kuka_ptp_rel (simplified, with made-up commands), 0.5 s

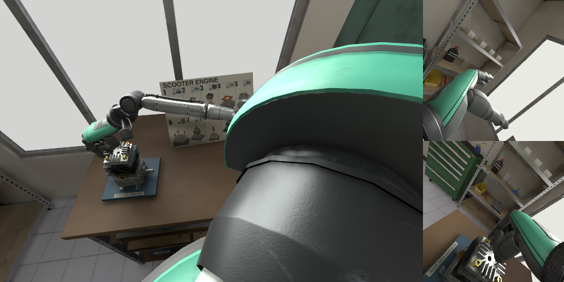R joints 36 46 -42 94 77 -49 -28, 531 -142 199, 15 18 -97, 60 77 23, 0, tips 21 44 80, 17 48 125, 6 44 75, -10 40 66, -22 39 60. L joints -1 24 51 130 78 -65 55, 401 387 519, 63 -77 -9, -78 -61 -14, 96, tips 15 12 123, 21 -106 124, 4 -106 125, -13 -107 122, -28 -104 102. Torso joints 445. Base. Head -54 48. Camera 46 -64 643, 39 -55 -74, -81 -58 0

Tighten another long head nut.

R: PTP_REL {A1 -2.41, A2 0.22, A3 -0.41, A4 1.23, A5 -5.72, A6 3.50, A7 6.27}
R: GRIP(0.5)
R: SET_index({index_x -0.4, index_y -1.3, index_z -0.4})
L: PTP_REL {A1 -0.06, A2 -0.05, A3 0.08, A4 0.20, A5 0.00, A6 -0.04, A7 0.09}
